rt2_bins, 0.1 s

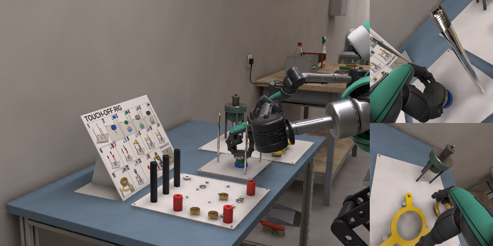R 486 -262 137, 0 0 -100, 83 -56 0, 96, tips 15 -12 123, 21 106 124, 4 106 125, -13 107 122, -28 104 102. L 522 4 65, 1 0 -100, -99 17 -1, 49, tips 15 -14 124, 24 -78 125, 5 -78 125, -10 -42 56, -22 -42 51. Base. Camera -87 1592 587, 46 -86 -24, -88 -47 1

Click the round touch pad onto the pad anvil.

0 128 128 128 128 128 128 0 128 128 128 128 128 128 128 128 128 128 128 128 128 128 128 128 128 126 128 128 128 164 128 128 128 128 128 128 128 128 128 128 128 128 128 128 128 128 128 128
